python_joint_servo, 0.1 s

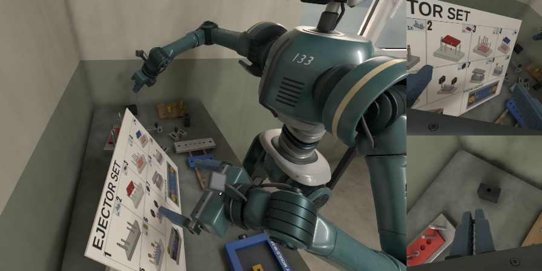R joints 90 75 -102 109 -134 74 89, 497 -459 1029, 46 -43 -78, -69 -72 0, 5. L joints 1 42 6 128 -97 63 -12, 429 190 1094, 52 -75 -40, -71 -64 28, 110. Torso joints 482. Base. Camera 498 461 1424, -28 -76 -58, -95 30 7
right.servo_j([1.565, 1.301, -1.781, 1.911, -2.344, 1.291, 1.557])
right.gripper.move(0.005)
left.servo_j([0.024, 0.733, 0.108, 2.229, -1.687, 1.101, -0.205])
left.gripper.move(0.110)
torso.move(0.482)
base.move(0.000, 0.000, 0.000)

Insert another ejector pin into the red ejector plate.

right.servo_j([1.569, 1.285, -1.765, 1.901, -2.321, 1.203, 1.416])
right.gripper.move(0.000)
